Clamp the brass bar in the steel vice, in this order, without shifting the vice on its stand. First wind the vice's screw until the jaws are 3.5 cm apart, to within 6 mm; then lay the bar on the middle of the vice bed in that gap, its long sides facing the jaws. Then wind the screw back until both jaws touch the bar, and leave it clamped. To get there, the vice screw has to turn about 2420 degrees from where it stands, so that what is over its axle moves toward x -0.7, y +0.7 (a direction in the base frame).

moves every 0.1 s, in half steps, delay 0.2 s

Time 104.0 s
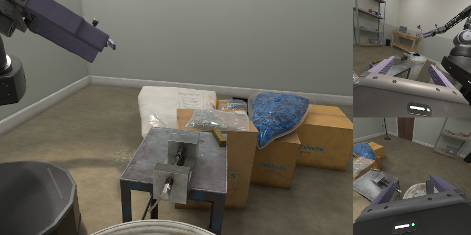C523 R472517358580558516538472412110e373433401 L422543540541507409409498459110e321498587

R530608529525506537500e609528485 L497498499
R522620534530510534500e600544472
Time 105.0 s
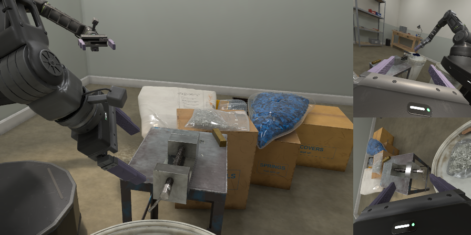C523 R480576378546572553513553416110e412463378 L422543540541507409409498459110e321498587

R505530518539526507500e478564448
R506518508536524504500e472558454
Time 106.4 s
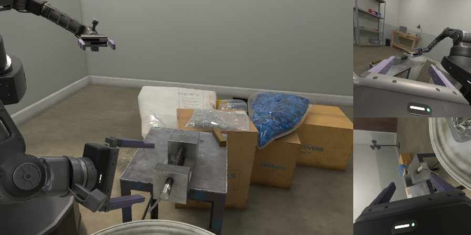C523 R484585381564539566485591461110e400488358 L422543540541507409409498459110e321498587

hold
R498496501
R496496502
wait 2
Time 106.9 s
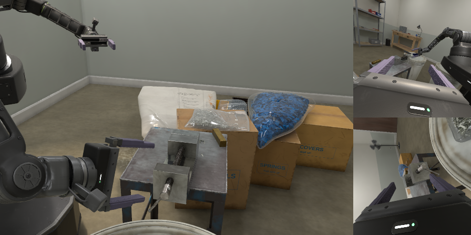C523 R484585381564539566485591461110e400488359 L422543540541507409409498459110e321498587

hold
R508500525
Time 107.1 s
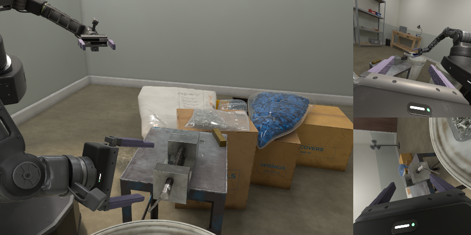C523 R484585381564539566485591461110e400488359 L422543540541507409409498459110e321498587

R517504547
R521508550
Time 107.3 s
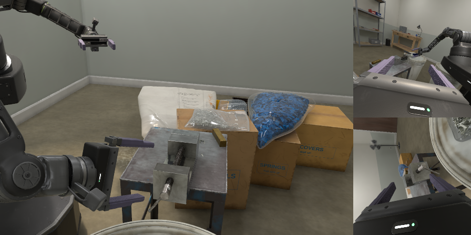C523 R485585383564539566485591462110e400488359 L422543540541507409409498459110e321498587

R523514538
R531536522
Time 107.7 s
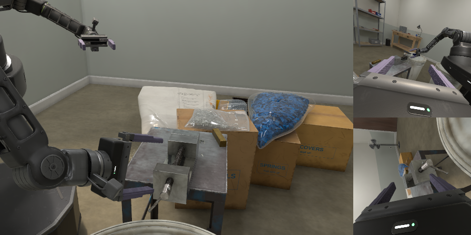C523 R491590392564539566485591461110e404492360 L422543540541507409409498459110e321498587

R566520471
R566494462
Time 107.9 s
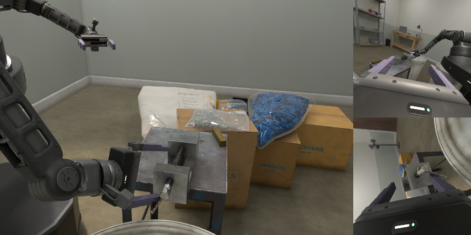C523 R499596390563538567485591462110e408499361 L422543540541507409409498459110e321498587

R557470462497502499500
R532440479e502468504
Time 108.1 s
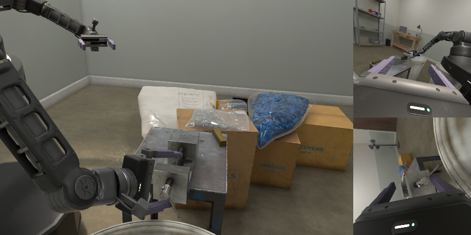C523 R506595386563539567484591462110e412503363 L422543540541507409409498459110e321498587

R505418497
R470420506
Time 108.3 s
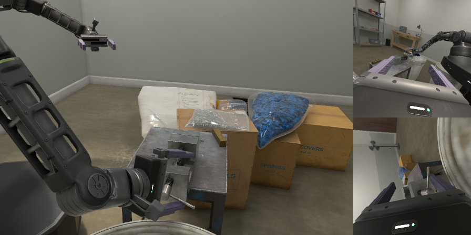C523 R508590385564539566484591461110e413500364 L422543540541507409409498459110e321498587

R443436515
R424470518
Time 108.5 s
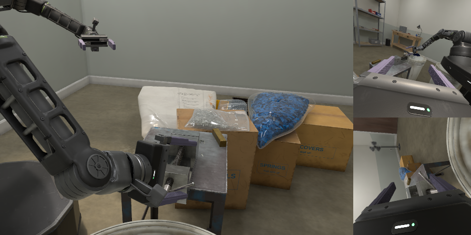C523 R506581385564540566484591461110e410491363 L422543540541507409409498459110e321498587

R422504519
R439540522
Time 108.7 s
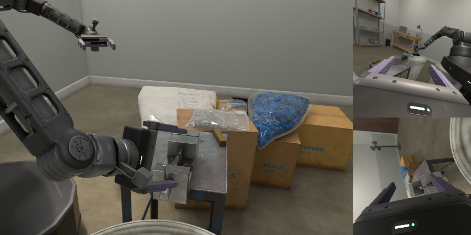C523 R498577386565540565485591460110e406484362 L422543540541507409409498459110e321498587

R463564521
R496574513
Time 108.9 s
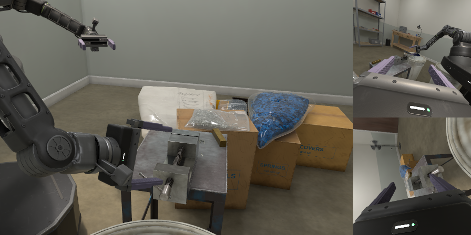C523 R490583390564539566485591461110e403484361 L422543540541507409409498459110e321498587

R527568504
R554546486
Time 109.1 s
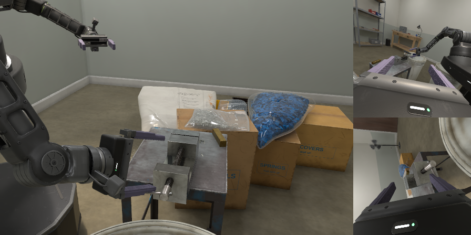C523 R490589390564539566485591461110e404491360 L422543540541507409409498459110e321498587

R568520470
R568496461e528532515
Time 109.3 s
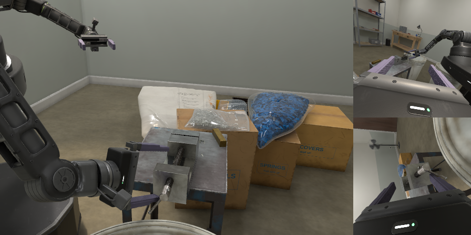C523 R498595389564538567485591462110e408499361 L422543540541507409409498459110e321498587

R559474461
R536444478
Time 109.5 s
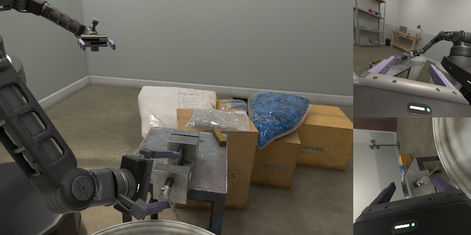C523 R505595385564539567484591462110e412503363 L422543540541507409409498459110e321498587

R507420496
R472420507
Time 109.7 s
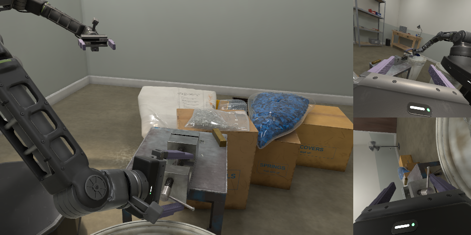C523 R508590383564539566484591462110e413501364 L422543540541507409409498459110e321498587

R445434514
R427466519
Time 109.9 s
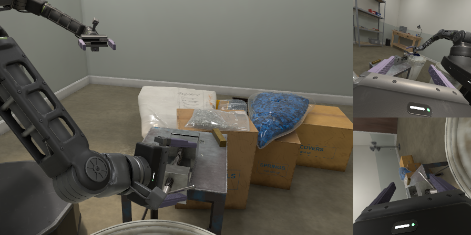C523 R504580384564540566484591461110e411492363 L422543540541507409409498459110e321498587

R422502519
R437538521
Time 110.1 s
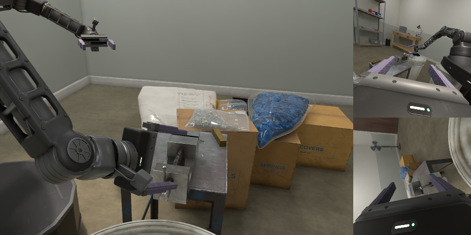C523 R498577385564540565485591460110e406484362 L422543540541507409409498459110e321498587

R460562522
R495572516
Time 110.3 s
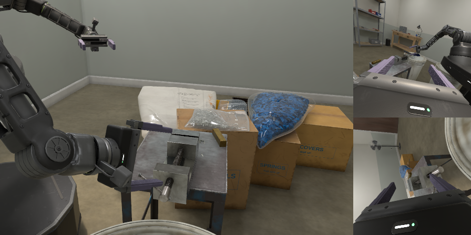C523 R491581387565539566485591461110e403484361 L422543540541507409409498459110e321498587

R524570504
R551548486e528562506
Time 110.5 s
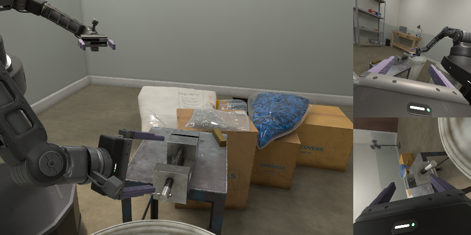C523 R490589389564539566485591461110e404491360 L422543540541507409409498459110e321498587

R566522471e531550513
R570498460
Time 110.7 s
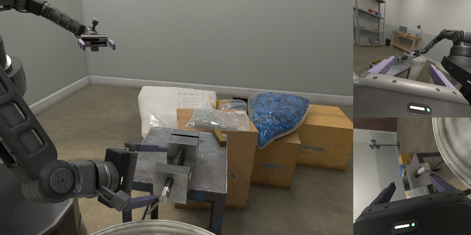C523 R495595389564538567485591462110e408498360 L422543540541507409409498459110e321498587

R563476461
R540444478
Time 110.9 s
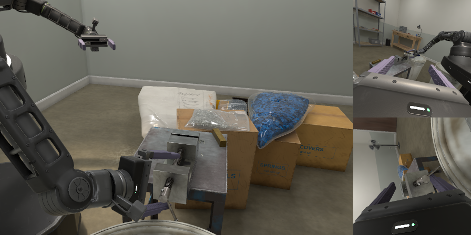C523 R504595384563539567484591462110e412503362 L422543540541507409409498459110e321498587

R511422495
R474420506
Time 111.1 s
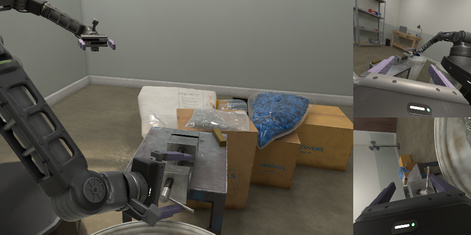C523 R508588382564539566484591461110e414501364 L422543540541507409409498459110e321498587

R446432514
R426464517
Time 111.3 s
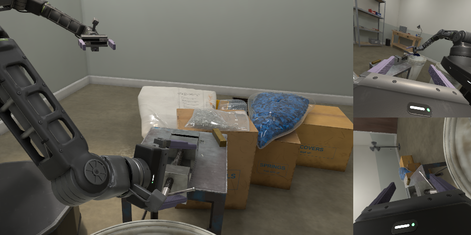C523 R506582382564539566484591461110e411492363 L422543540541507409409498459110e321498587

R420498520
R436534523
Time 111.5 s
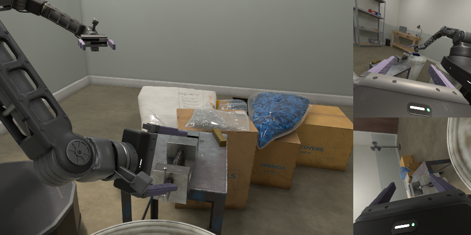C523 R498577384565540565485590460110e406484363 L422543540541507409409498459110e321498587

R455556522e485532483
R478542513e491532487
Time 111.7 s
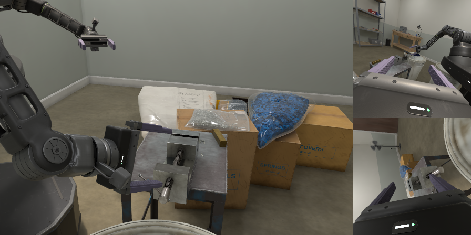C523 R491581386565539566485591461110e404484361 L422543540541507409409498459110e321498587

R491514504
hold
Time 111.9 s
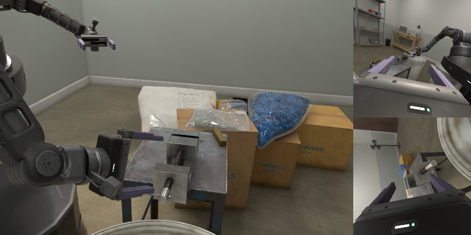C523 R488586388564539566485591461110e402488360 L422543540541507409409498459110e321498587

hold
R513530498
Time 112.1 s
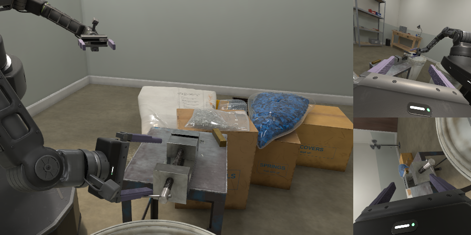C523 R488586388564539566485591461110e402488360 L422543540541507409409498459110e321498587

R531556495
R553548485
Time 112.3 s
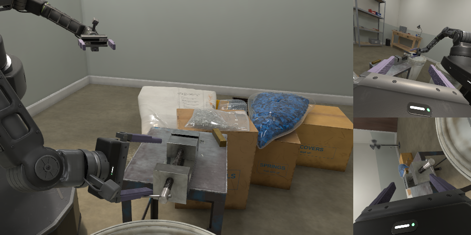C523 R489589388564539566485591461110e403491360 L422543540541507409409498459110e321498587

R567522473498502501500
R571500462498502501500
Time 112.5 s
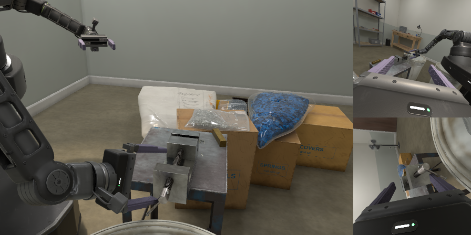C523 R495594387564539567485591462110e407498360 L422543540541507409409498459110e321498587

R564480463
R541448479
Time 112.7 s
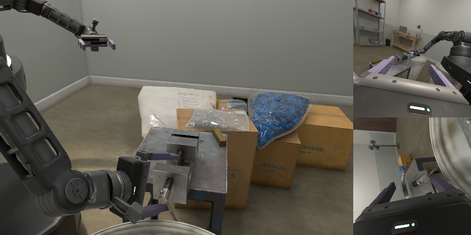C523 R504595382564539566484591462110e412503362 L422543540541507409409498459110e321498587

R512422496
R474420506
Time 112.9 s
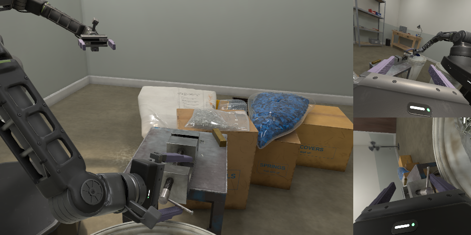C523 R507591381564539566484591461110e414501364 L422543540541507409409498459110e321498587

R444432513
R426464517
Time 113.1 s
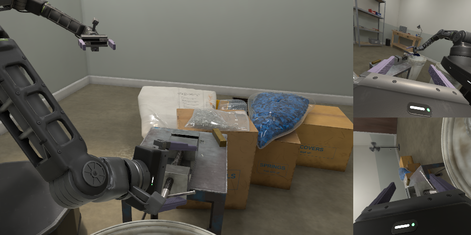C523 R505582381564540566484591461110e411492363 L422543540541507409409498459110e321498587

R420500520e458468488
R433536523e470504484
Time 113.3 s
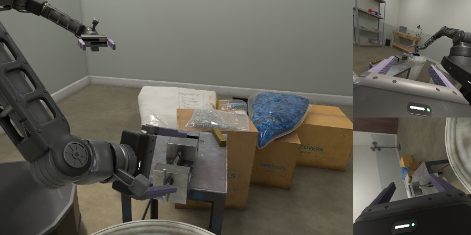C523 R498578382564540565484590460110e407484363 L422543540541507409409498459110e321498587

R457562522e487536484
R495572516e508560489
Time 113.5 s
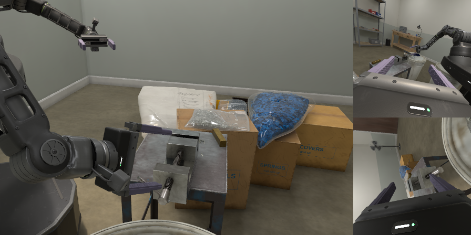C523 R489583385565539565485591461110e403484361 L422543540541507409409498459110e321498587

R527570504
R552546487
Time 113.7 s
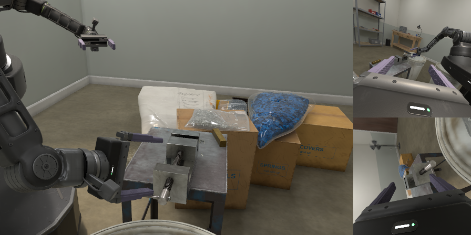C523 R489589387565539566485591461110e404491360 L422543540541507409409498459110e321498587

R566520471
R570498460
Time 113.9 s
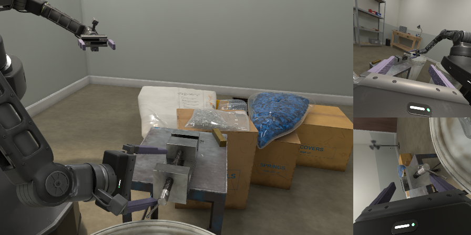C523 R495595386564539567485591462110e408498360 L422543540541507409409498459110e321498587

R563480461
R539450480
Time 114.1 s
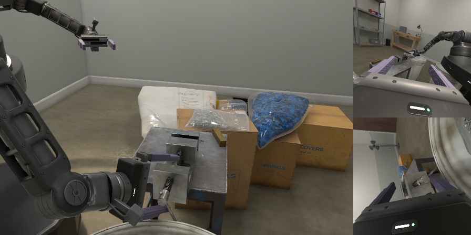C523 R502595382564539566484591462110e412503363 L422543540541507409409498459110e321498587

R510424497
R472418507
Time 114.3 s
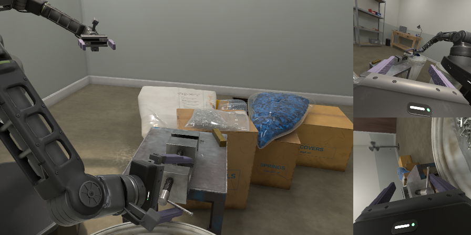C523 R507589379564540566484591461110e414502364 L422543540541507409409498459110e321498587

R444430513
R426464517
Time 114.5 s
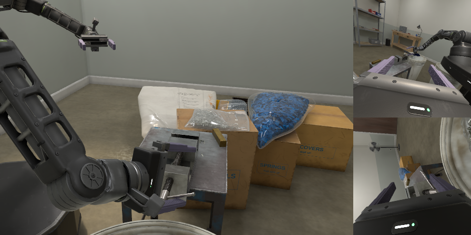C523 R505582380564540566484591461110e411492363 L422543540541507409409498459110e321498587

R420502520
R435538522e471508483
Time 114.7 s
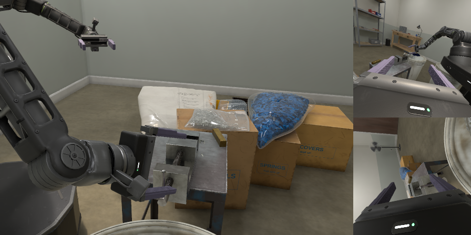C523 R495578382565540565484590460110e407485363 L422543540541507409409498459110e321498587

R459564521e487538484
R496574513e509560491
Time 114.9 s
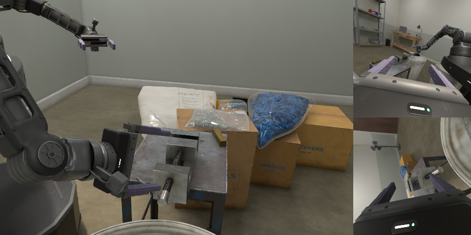C523 R490581384565539565485591461110e403485361 L422543540541507409409498459110e321498587

R527568504e524570499
R554542486e536562509
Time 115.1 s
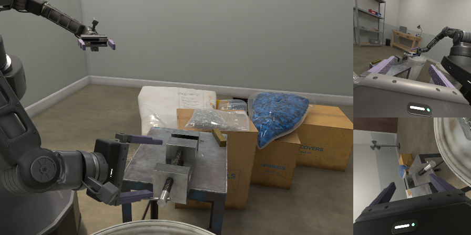C523 R489589385564539566485591461110e404491360 L422543540541507409409498459110e321498587

R568516470e535546516
R571496462
